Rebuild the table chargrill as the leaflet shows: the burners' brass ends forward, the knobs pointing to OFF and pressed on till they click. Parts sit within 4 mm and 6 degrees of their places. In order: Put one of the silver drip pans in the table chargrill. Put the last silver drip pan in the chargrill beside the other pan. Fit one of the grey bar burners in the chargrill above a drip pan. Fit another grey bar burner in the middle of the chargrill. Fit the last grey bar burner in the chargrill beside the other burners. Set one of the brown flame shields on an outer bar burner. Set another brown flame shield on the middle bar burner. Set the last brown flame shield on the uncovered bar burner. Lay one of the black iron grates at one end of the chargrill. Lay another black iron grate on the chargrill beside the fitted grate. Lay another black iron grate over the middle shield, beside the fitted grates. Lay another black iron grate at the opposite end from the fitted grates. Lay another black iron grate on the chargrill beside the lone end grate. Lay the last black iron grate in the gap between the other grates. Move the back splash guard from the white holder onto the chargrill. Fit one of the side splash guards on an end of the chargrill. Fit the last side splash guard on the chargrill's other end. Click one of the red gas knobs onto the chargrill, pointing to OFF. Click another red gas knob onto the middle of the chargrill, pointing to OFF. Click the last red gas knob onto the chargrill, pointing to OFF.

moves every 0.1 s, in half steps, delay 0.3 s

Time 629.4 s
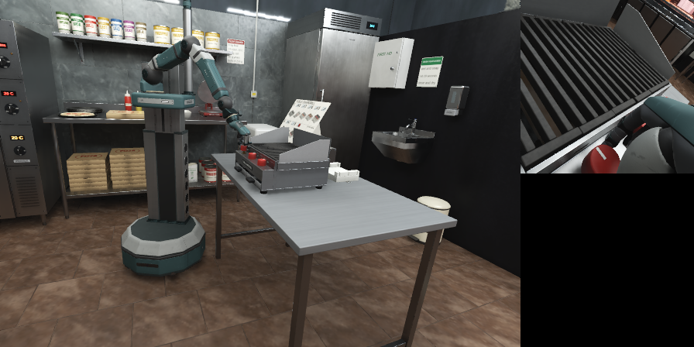C516 R483570599508598516569506428016t511525624i517568625m507545563e407450639

R498502500
hold
hold
hold
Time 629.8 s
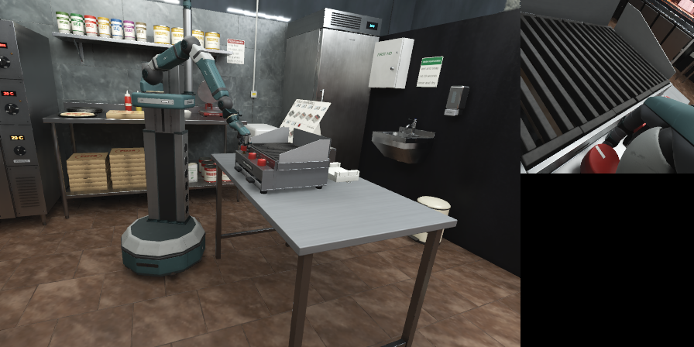C516 R483570599508598516569506428016t513525624i517568625m507545563e407450639

R498506500500498502500
R500510502498496502500
R500512502498494502500
R500512502498496502500
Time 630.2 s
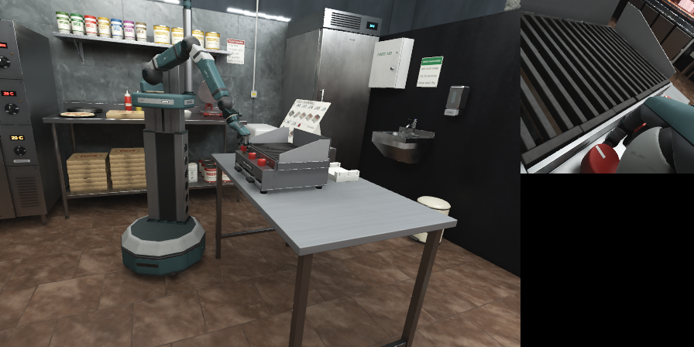C516 R483571599508598516570507428016t513525624i517568625m507545563e407450639

R500508502500498502500
Rt508536486
hold
hold
